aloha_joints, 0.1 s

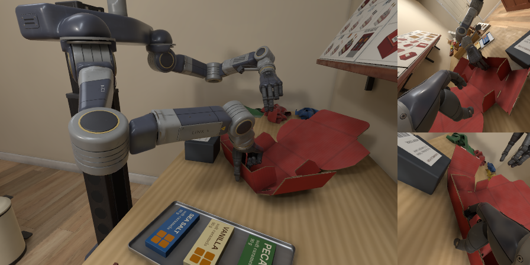R joints 46 67 -92 88 90 -57 -40, 480 -89 23, 0 0 -100, 23 97 0, 49, tips 15 15 125, 24 78 126, 6 79 126, -10 40 66, -21 40 59. L joints 48 78 -72 79 111 -71 -64, 545 141 182, 19 -19 -96, -6 98 -20, 53, tips 15 -13 124, 24 -81 125, 7 -81 125, -10 -40 67, -21 -39 60. Torso joints 531. Base. Camera 525 -714 378, -27 90 -34, 96 28 -1
[0.839, 1.355, -1.258, 1.379, 1.940, -1.241, -1.110, 0.55, 0.015, -0.013, 0.124, 0.024, -0.081, 0.125, 0.007, -0.081, 0.125, -0.010, -0.040, 0.067, -0.021, -0.039, 0.060, 0.800, 1.176, -1.603, 1.541, 1.576, -1.000, -0.706, 0.51, 0.015, 0.015, 0.125, 0.024, 0.078, 0.126, 0.006, 0.079, 0.126, -0.010, 0.040, 0.066, -0.021, 0.040, 0.059, 0.531, 0.000, 0.000, 0.000]

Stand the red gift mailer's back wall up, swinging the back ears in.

[0.839, 1.355, -1.258, 1.379, 1.940, -1.241, -1.110, 0.55, 0.015, -0.013, 0.124, 0.024, -0.081, 0.125, 0.007, -0.081, 0.125, -0.010, -0.040, 0.067, -0.021, -0.039, 0.059, 0.819, 1.182, -1.604, 1.542, 1.500, -0.953, -0.549, 0.51, 0.015, 0.014, 0.125, 0.024, 0.079, 0.126, 0.006, 0.079, 0.126, -0.010, 0.041, 0.065, -0.021, 0.040, 0.059, 0.531, 0.000, 0.000, 0.000]
